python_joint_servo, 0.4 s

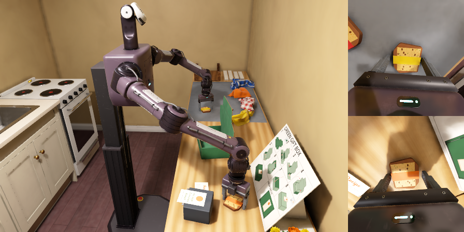R joints 67 36 -97 42 -63 2 40, 564 -374 14, 0 0 -100, 85 -52 0, 87. L joints 63 65 -101 51 -54 12 11, 421 594 15, 0 0 -100, -94 -34 0, 89. Torso joints 878. Base. Camera 441 -1223 870, -14 88 -45, 99 13 -4
right.servo_j([1.174, 0.626, -1.686, 0.741, -1.094, 0.034, 0.690])
right.gripper.move(0.087)
left.servo_j([1.091, 1.130, -1.759, 0.888, -0.938, 0.211, 0.192])
left.gripper.move(0.089)
torso.move(0.878)
base.move(0.000, 0.000, 0.000)

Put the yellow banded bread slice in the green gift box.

right.servo_j([1.175, 0.624, -1.687, 0.740, -1.097, 0.033, 0.690])
right.gripper.move(0.082)
left.servo_j([1.091, 1.127, -1.760, 0.883, -0.941, 0.214, 0.190])
left.gripper.move(0.083)
